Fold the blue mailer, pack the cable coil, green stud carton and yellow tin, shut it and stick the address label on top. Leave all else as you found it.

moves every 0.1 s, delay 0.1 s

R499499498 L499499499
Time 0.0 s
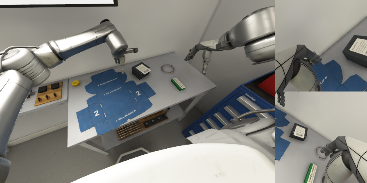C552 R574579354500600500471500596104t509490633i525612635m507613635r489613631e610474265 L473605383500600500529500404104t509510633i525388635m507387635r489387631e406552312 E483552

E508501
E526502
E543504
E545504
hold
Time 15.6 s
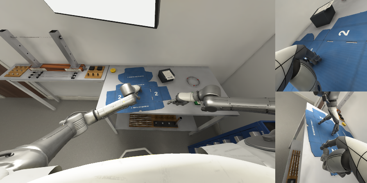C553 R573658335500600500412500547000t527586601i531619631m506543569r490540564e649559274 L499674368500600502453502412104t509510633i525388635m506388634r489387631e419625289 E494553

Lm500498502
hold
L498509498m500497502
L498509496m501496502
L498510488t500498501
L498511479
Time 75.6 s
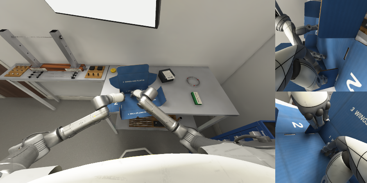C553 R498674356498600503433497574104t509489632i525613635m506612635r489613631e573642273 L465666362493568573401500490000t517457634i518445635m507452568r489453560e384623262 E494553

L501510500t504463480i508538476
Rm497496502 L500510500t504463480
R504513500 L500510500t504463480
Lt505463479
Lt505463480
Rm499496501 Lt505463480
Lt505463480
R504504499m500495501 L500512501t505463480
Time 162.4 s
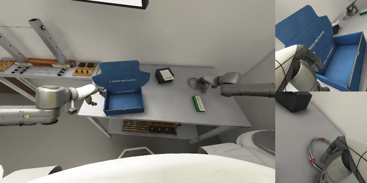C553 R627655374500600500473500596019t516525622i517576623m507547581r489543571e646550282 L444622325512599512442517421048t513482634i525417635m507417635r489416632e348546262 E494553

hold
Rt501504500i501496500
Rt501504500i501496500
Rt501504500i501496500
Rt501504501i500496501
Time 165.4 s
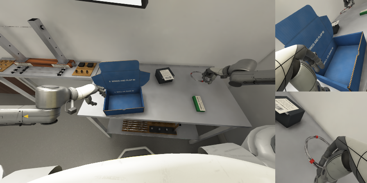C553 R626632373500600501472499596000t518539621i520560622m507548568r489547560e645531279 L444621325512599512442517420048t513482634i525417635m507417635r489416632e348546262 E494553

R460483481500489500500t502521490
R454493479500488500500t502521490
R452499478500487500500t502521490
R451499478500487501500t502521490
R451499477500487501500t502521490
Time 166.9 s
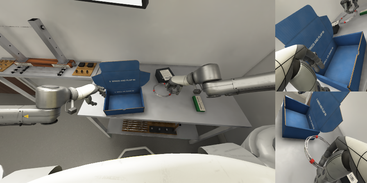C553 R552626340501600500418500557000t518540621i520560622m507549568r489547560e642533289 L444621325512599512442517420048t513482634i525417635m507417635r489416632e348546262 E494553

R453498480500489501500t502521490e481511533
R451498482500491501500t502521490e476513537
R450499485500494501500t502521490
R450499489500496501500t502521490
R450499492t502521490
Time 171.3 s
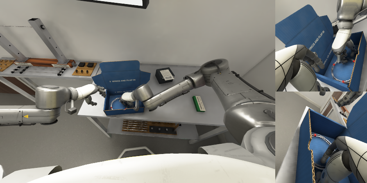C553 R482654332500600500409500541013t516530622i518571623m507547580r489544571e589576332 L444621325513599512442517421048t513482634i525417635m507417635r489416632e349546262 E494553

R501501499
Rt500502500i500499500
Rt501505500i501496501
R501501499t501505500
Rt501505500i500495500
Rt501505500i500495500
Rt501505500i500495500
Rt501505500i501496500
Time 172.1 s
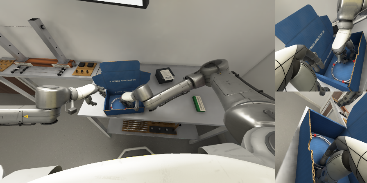C553 R482654332500600500409500541004t517536622i518566623m507547580r489544571e589577332 L444621325513599512442517421048t513482634i525417635m507417635r489416632e349546262 E494553

Rt500501500i500496501
Rt500499500i500496501
Rt500505498i500497498
Rt501515494i502489493m500500497r500500498
Rt503523490i504482489r500500497
Rt502523489i504479488m500500496r500500497
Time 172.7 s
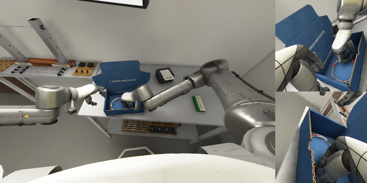C553 R482654332500600500409500541000t518541622i519562623m507547579r489544570e589577332 L444621325513599512442517421048t513482634i525417635m507417635r489416632e349546262 E494553

R502500503t502522490m500500497r500500497
R502500507t502522490m500500497r500500497
R502499510t502522490m500500497r500500497
R503499510t502522490m500500497r500501497
R503499509t502522489m500500497r500501497
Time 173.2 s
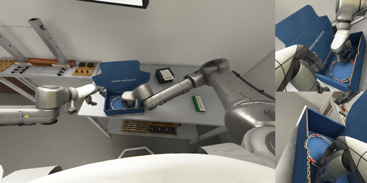C553 R482654335500600500409500541000t518542622i520562623m507547574r489544565e589576332 L444621325513599512442517421048t513482634i525417635m507417635r489416632e349546262 E494553

R502499508t502517493i502484491r500500498
R501499505t500506498i500494497m500500501r500499501
Rt500499500i501500500m500500502
Ri501501500r500500502
Rt500499500
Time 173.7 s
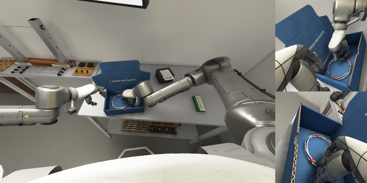C553 R483654339500600500409500541000t518541622i520563623m507547572r489544564e590574333 L444621325513599512442517421048t513482634i525417635m507417635r489416632e349546262 E494553

Ri500501500
Rt500497500i500503500
Rt499491500i499507500m500500502r500500502
Rt498490500i497510500m500500504r500499504
Rt499493500i498507501m500500505r500499505
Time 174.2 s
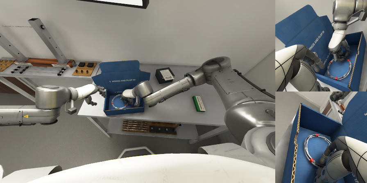C553 R483654338500600500409500541004t517537622i520567623m507547574r489544565e590574333 L444621325513599512442517421048t513482634i525417635m507417635r489416632e349546262 E494553

Ri498504501m500500504r500500504
Rm500500503
hold
Ri499502500r500500501
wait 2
Ri499501501
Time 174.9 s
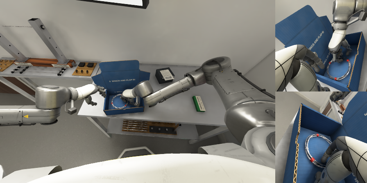C553 R483654339500600500409500541015t516530622i517574623m507547580r489543571e590574333 L444621325513599512442517421048t513482634i525417635m507417635r489416632e349546262 E494553

R501496499
R501480499i499500501e500482505
R501462500i500498500e501466508
R501453500i500497499e501459508
R500451499e502459506
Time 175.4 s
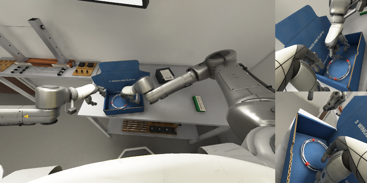C553 R483643339500600500409500542015t516530622i517574624m507547580r489543571e590567334 L444621325513599512442517421048t513482634i525417635m507417635r489416632e349546262 E494553

R500452498e502459504
R501455499i500499500e500459503
R501472499
hold
hold
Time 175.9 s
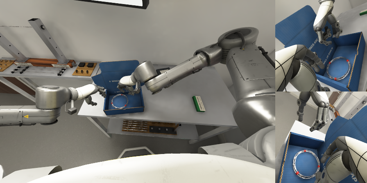C553 R483623338500600500409500541014t516530622i518572624m507547580r489543571e591548336 L444622325513599512442517421048t513482634i525417635m507417635r489416632e349546262 E494553

hold
hold
R501499499t499497503i500504504m499500505r500500501
Rt497487510i498517511m499501521r500498514
Rt494472512i504530512m497530547r499508539
Rt494468507i506531505m497557547r497548556
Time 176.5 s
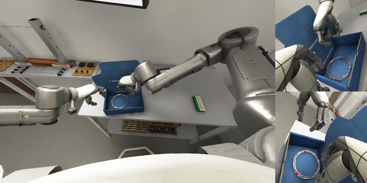C553 R483623338500600500409500541022t515525627i517580630m506546589r489542576e591547336 L444622325513599512442517421048t513482634i525417635m507417635r489416632e349546262 E494553

Rt496475500m500552527r499567542
Ri504509499m503531506r501556515
Rm503516500r502524500
Rr501509498
Rt500499500m500505500
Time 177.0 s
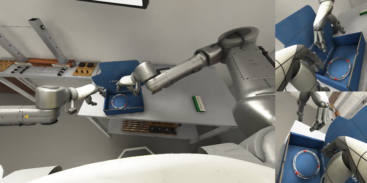C553 R483623338500600500409500541103t509491633i524612635m506607635r489609632e591547336 L444622325513599512442517421048t513482634i525417635m507417635r489416632e349546262 E494553

hold
Re502512499
Re506523497
Re507526496
Re503520497
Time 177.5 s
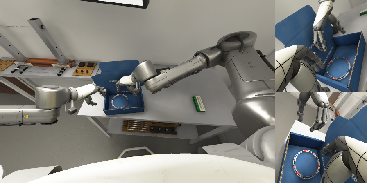C553 R483623339500600500409500541104t509490633i524611635m507612635r489613631e592552335 L444621325513599512442517421048t513482634i525417635m507417635r489416632e349546262 E494553

hold
hold
hold
R523500499500498500500t501504501i501499500m500497500r500496500
R546501498500496500500t501507501i501495500m500493500r500493500
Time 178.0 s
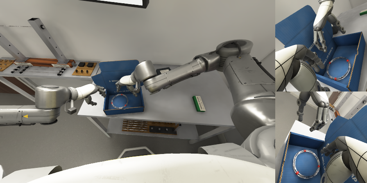C553 R483623339500600500409500541104t509490633i524611635m506612635r489613631e593557335 L444621325513599512442517421048t513482634i525417635m507417635r489416632e349546262 E494553

R557501498500496501500t502510500i500493499m500490500r500490500
R557502498500496500500t502510500i500495498m500490500r500490500
R555502498500495500500t502510500i500497498m500490500r500490500
R553502498499495500500t501504500i500498499m500495500r500494500
R553502499499496499500t501504500i500495500m500495500r500496500e534471468
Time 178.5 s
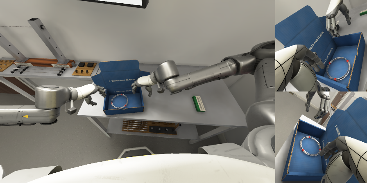C553 R510624338499600501406499534079t511504634i525600635m506599635r489599631e618550320 L444621325513599512442517421048t513482634i525417635m507417635r489416632e348546262 E494553

R554502499500496499500i500494500e530469467
R555502498500495499500t500503500i500498500m500499500
R554502498499495500500t500508500i500496500m500498500
R554502499499496500500t500501500i500499500m500499500
R554502499500496499500t500498500
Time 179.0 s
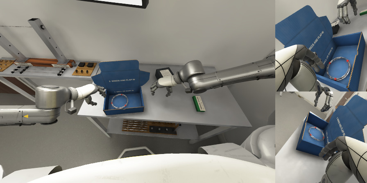C553 R539626337499600500403499526068t512510634i525594635m506594635r489595631e635534301 L444621325513599512442517421048t513482634i525417635m507417635r489416632e348546262 E494553

R554502499500496498500
R554501499499496499500
R553501499499495499500
R553501498499495499500
R554502498499495499500
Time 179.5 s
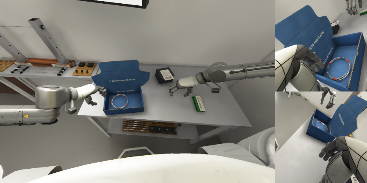C553 R568627337499600501402499518069t512508634i525594635m506593635r489595631e642524284 L444621325513599512442517421048t513482634i525417635m507417635r489416632e349546262 E494553

R554501498499495499500
R553501499499495499500
R552502499499495499500
R549507499499496499500e501501498
R543515499499496499500e499504506
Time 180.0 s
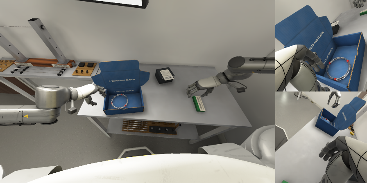C553 R597628337499600501400499510069t512508634i525594635m506593635r489595631e646525273 L444621325512599512442517421048t513482634i525417635m507417635r489416632e348546262 E494553

R527526499e497509516
R510532499
R501521500
R499507499
hold
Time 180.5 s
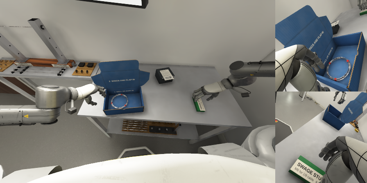C553 R609640336500600499400500506069t512508634i525594635m506593635r489595631e645529278 L444621325512599512442517420048t513482634i525417635m507417635r489416632e348546262 E494553

hold
hold
hold
R498499500
hold
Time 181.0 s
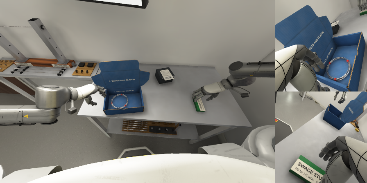C553 R609641336500600500400500506069t512508634i525594635m506593635r489595631e645529278 L444621325512599512442517420048t513482634i525417635m507417635r489416632e348546262 E494553

hold
hold
R499509498501499501500
R499520497501498501500
R500523497
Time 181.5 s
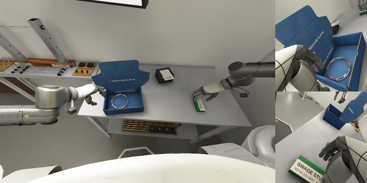C553 R609642336500600500400500506069t512508634i525594635m506593635r489595631e645530279 L444621325512599512442517421048t513482634i525417635m507417635r489416632e348546262 E494553

R500519498
R499510499
hold
R500499499
Rt500502500i500498500m500498500r500498500
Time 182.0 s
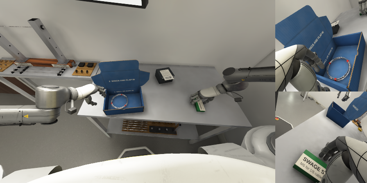C553 R608650336499600500400499504069t512508634i525594635m506593635r489595631e644534283 L444621325512599512442517421048t513482634i525417635m507417635r489416632e348546262 E494553

Rt501505500i500494500m500495500r500495500
Rm500495500r500495500
Rt501504500i500495500m500495500r500495500
Rt501504500i500495500m500495500r500495500
Rt501504500i500495500m500495500r500495500
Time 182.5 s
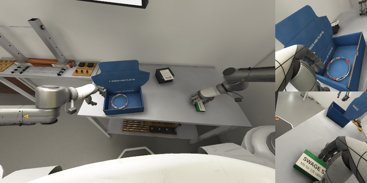C553 R609651336499600500400499504058t512513634i525588635m506588635r489589631e645534283 L444621325512599512442517420048t513482634i525417635m507417635r489416632e348546262 E494553

Rt501504500i500495500m500495500r500495500
Rt501504500i500495500m500495500r500495500
Rt500499500i500495500m500495500r500495500
Ri500501500m500495500r500495500
Rt500506500i500499500m500500499r500495500
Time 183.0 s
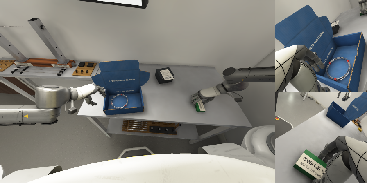C553 R609650336499600500400499504048t513516634i525581635m506580635r489581631e645534283 L444621325512599512442517421048t513482634i525417635m507417635r489416632e348546262 E494553

Rt501513498i500496499m500500499
R499498499t501518498i500492499m500499499r500499500
R499493499t501515498m500497500r500498500
R500485499t501515498i499491499m500495500r500497499
R500472499t501514498m500495499
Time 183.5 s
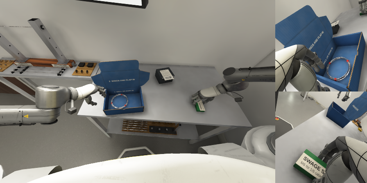C553 R608650336499600500400499504045t513519634i525581635m506581635r489580632e645534282 L444621325512599512442517420048t513482634i525417635m507417635r489416632e348546262 E494553

R499463499t501514498
R499473499t501515498
Rt501515497
Rt501515497
Rt501515497
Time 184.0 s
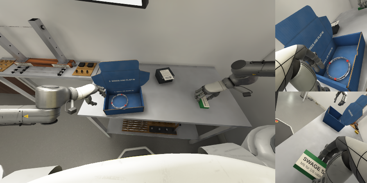C553 R609638336500600501400500504045t513518634i525580636m506579635r489579631e646528276 L444621325512599512442517421048t513482634i525417635m507417635r489416632e348546262 E494553

Rt501515498
Rt501515498
R499497498t501515498
R499497497t501516498
R500498498t501516498
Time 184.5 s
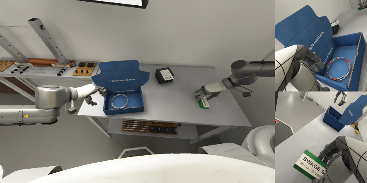C553 R609638336499600500400499504045t513518634i525580636m506579635r489579631e646528276 L444621325512599512442517421048t513482634i525417635m507417635r489416632e348546262 E494553

R500499499t501516497
Rt501515497
Rt501515497
R497487498t501515498
R493467497t501515498
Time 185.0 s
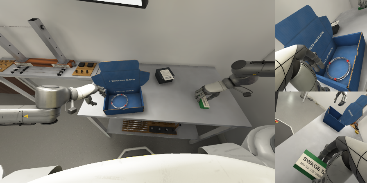C553 R609638335499600500400499504045t513518634i525580636m506579635r489579631e646528276 L444621325512599512442517420048t513482634i525417635m507417635r489416632e348546262 E494553

R481463497500500499500t501515498
R463476498500499499500t501516498r500498500e498492500
R451490501500498499500t501516498e495498515
R447497503500498499500t501516497e493500523
R447499502500498499500t501515497e491501526
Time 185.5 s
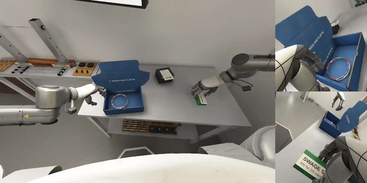C553 R595626335501600500400501503045t513518634i525580636m506579635r489579631e646524273 L444621326512599512442517421048t513482634i525417635m507417635r489416632e348546262 E494553

R447498501t501515497r500497499e489501529
R447498501501498500500t500515498
R447498501501498500500t500515498
R447499501500498499500t500515498r500498500
R447499502500498499500t500515498e476499540
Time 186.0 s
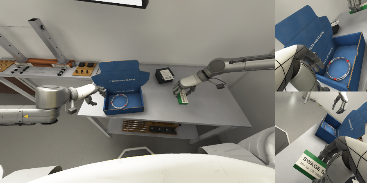C553 R566626337503600500400503499045t513518634i525580636m506579635r489579631e640525289 L444621325512599512442517420048t513482634i525417635m507417635r489416632e348546262 E494553

R447499501501498500500t500515498e473499540
R447499501501498500500t500515497e471501539
R448499501501498500500t500515497r500497499e468503539
R448499501501498499500t500515497
R447499502501498500500t500515498
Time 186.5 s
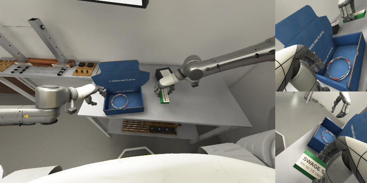C553 R538626338505600500400505495045t513518634i525580636m506579635r489579631e625524309 L444621325512599512442517420048t513482634i525417635m507417635r489416632e349546262 E494553

R448500502500498500500t500515498r500498500
R448500502500498500500t500515498
R448499502501498499500t500515498e458510530
R449500502t500515498r500497499e456510527
R449504502501498500500t500515498
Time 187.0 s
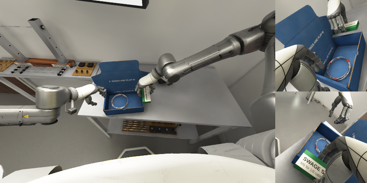C553 R510626339508600500401508491045t513518634i525580636m506579635r489579631e605529327 L444622325512599512442517420048t513482634i525417635m507417635r489416632e349546262 E494553

R460516502t500515497
R480534501t500515497r500498500
R495542500t500515497
R501538500t500515498
R502529500t500515498
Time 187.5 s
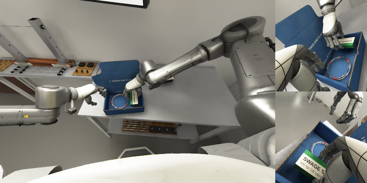C553 R493638340508600501401508489045t513518634i525580636m506580635r489579631e590543336 L444621325513599512442517420048t513482634i525417635m507417635r489416632e349546262 E494553

R501522499500500500500t500515498r500497499
R501514499t500508499i500496499m500498500r500499500
R502506499t500500499i500500501m500500501r500501500
Rt500499500i500501500m500501500
R501499499r500501500
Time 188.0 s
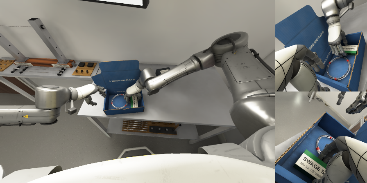C553 R493649340508600501401508489047t513517634i525580636m506580636r489580631e589552336 L444621325513599512442517421048t513482634i525417635m507417635r489416632e349546261 E494553

Ri500501499m500501499r500501500
Rt500499500i500501500m500502500r500502500
Rt500497500i500504500m500504500r500504500
hold
R501499499
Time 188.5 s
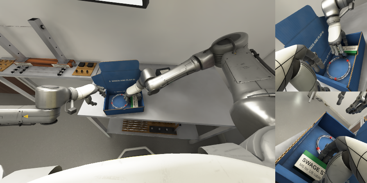C553 R493649340508600501401508490053t513514634i525584636m506583635r489583631e589552336 L444621325513599512442517421048t513482634i525417635m507417635r489416632e349546262 E494553

Rm500502500
Rm500502500
Rt500498500
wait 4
R502500500t500498499m500499500
R503500500
hold
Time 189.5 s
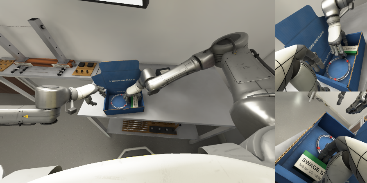C553 R493649340508600501401508490055t513514634i525585636m506585635r489584631e589552336 L444621325513599512442517421048t513482634i525417635m507417635r489416632e349546262 E494553

Rt500497500
hold
R501496499
R501478499m500501500
R502459499t500502501i500498500m500499500r500499500e503464499
R505451498501502501500i500499500m500500501e506457496
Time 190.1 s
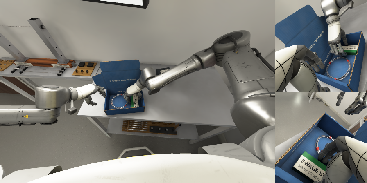C553 R493645340508600501401508489056t512513633i525585636m506585635r489584631e590549336 L444621325513599512442517420048t513482634i525417635m507417635r489416632e349546261 E494553

R510454498501505501500t501510500i500495499m500498500e514463492
R520467499500509503500t501519498i499490499m500495499e532486485
R529483499501513505500t500501500i500501500m500499500e543508479
R535492500501516505500t499496500i500504500
R535494499501517506500t499493501
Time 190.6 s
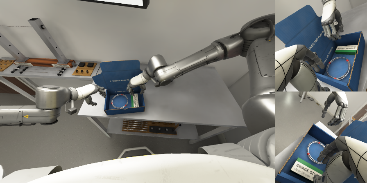C553 R501626340504600502400504503037t515526633i524578635m506581635r489583631e604538330 L444621325513598512442517421048t513482634i525417635m507417635r489416632e349546262 E494553

R534495499501517506500i500501500
R534495499502516505500
R534496499502516505500
R533496499501516505500
R533496499501517506500
